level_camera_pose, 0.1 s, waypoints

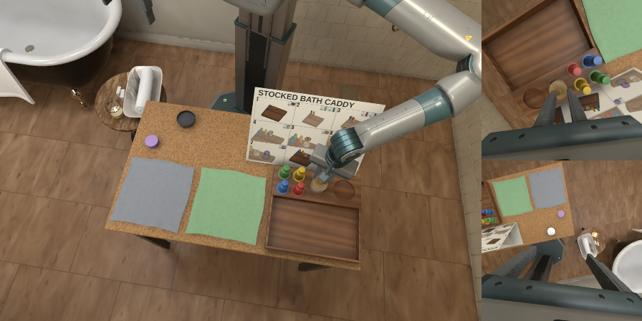R -282 556 654, 0 100 0, -87 0 49, 128. L 284 938 330, 0 100 0, -88 0 48, 27. Base. Camera 1858, 1 92 38, 100 -2 0
R429639413500600500413500549128 L571735332500600500412500548027 B500500500

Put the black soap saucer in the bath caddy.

R429639414500600500413500549128 L559730340500600501412500548032 B500501500
